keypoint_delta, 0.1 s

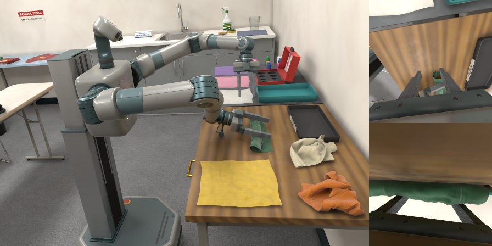R 321 637 1253, 95 28 -14, 17 -10 98, 128. L 273 558 1489, -5 93 -37, 99 0 -14, 60. Base. Camera 1497, -4 42 91, 100 9 0

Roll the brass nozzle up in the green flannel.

R512507498502500501500499502 L500500500 B500500500
